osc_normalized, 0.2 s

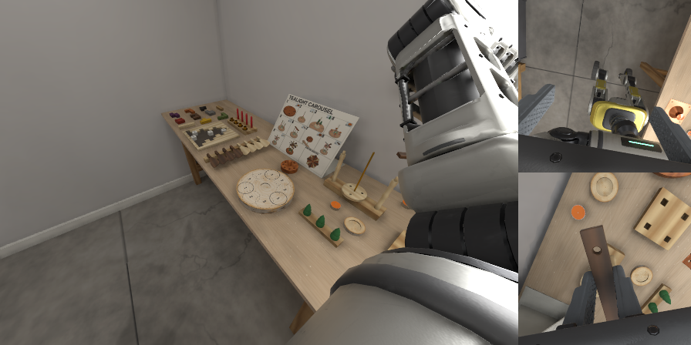R 149 -704 1091, 0 0 -100, -71 70 0, 21. L 306 152 1414, 0 0 -100, 0 -100 0, 110. Base. Head -35 40. Camera 110 -49 1371, 63 -44 -64, -57 -82 0

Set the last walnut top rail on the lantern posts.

[0.000, 0.000, 0.000, 0.000, 0.000, 0.000, 0.99, 0.000, 0.000, 0.000, 0.000, 0.000, 0.000, -1.00, -0.187, 0.000, 0.000, 0.000, 0.000]
